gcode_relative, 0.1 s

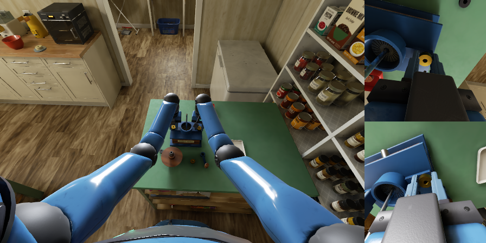R 650 -65 111, 0 0 -100, -14 -99 0, 27. L 648 91 109, 1 0 -100, -4 100 0, 26. Base. Camera 106 5 864, 61 4 -79, 6 -100 0

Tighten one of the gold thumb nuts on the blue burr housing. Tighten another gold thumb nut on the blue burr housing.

T1 G91 G1 X0.1 Y0.7 Z-0.2 A0.0 B0.0 C12.2 S41.3
T2 G91 G1 X-0.2 Y0.9 Z0.0 A0.1 B0.0 C12.4 S41.3
